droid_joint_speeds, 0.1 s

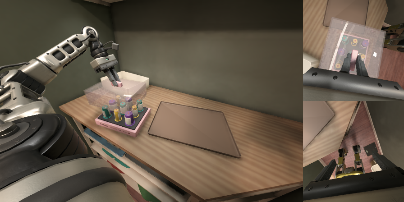R joints 123 41 -88 118 -57 98 -100, 318 -126 270, 0 0 -100, 0 -100 0, 110. L joints 92 98 -68 88 -65 106 -68, 317 506 234, 18 -39 -90, -91 -41 0, 17. Torso joints 403. Base. Head 44 34. Camera 104 62 435, 60 58 -56, 70 -72 0

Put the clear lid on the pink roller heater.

[0.00, 0.01, 0.00, 0.01, 0.00, -0.01, 0.00, 0.00, 0.31, 0.03, -0.35, 0.17, -0.01, -0.10, 0.10, 0.91, 0.003, 0.000, 0.000, 0.00, 0.00, 0.00]
